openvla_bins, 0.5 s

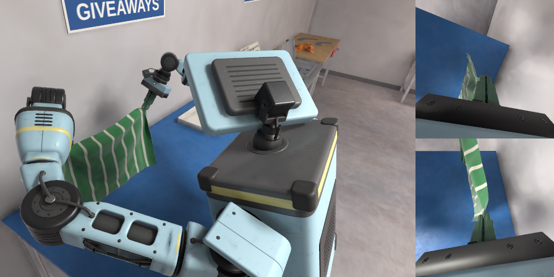R -258 -135 1104, -51 82 27, -80 -56 19, 2. L -467 52 797, -33 70 64, -84 -52 13, 2. Base. Camera 1694, 8 -83 -56

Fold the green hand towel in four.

127 123 134 130 126 130 0 120 130 125 126 131 134 0 128 128 128
